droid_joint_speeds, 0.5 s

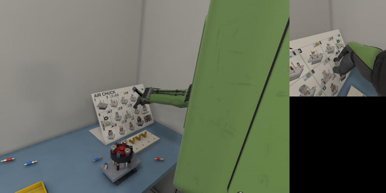R joints 5 51 59 -36 110, 476 -700 186, 58 -16 -80, -4 -99 17, 14, tips 15 27 124, 15 67 125, 6 44 74, -10 40 66. Torso joints 919. Base. Camera 123 188 601, 30 -89 -35, -93 -35 9

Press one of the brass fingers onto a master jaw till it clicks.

[0.17, -0.21, -0.04, -0.72, -0.18, 0.86, 0.000, 0.000, 0.000, 0.000, 0.000, 0.000, 0.000, 0.000, 0.000, 0.000, 0.000, 0.000, 0.000, 0.000, 0.000, 0.000]
